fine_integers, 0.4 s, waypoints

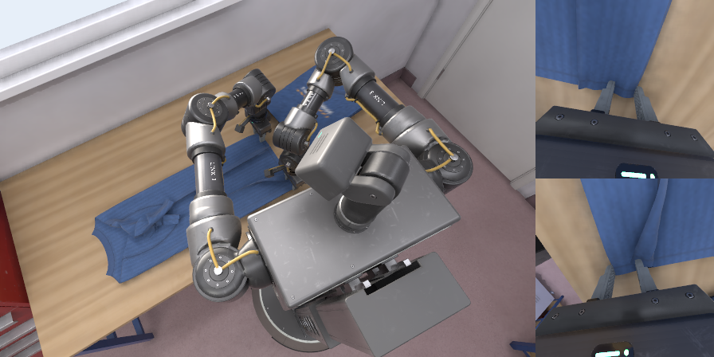R 325 -45 20, 0 0 -100, 100 10 0, 37. L 557 -23 19, 0 0 -100, 99 10 0, 35. Base. Camera -38 202 1021, 38 -16 -91, -43 -90 -2
32509,-4473,1982,21082,23279,-15,3654,55677,-2344,1925,21017,23350,-37,3473,0,0,0

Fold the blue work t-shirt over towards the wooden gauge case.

32505,-4501,1980,21077,23273,-5,3482,55693,-2333,1850,21018,23339,-13,3472,-17,0,1
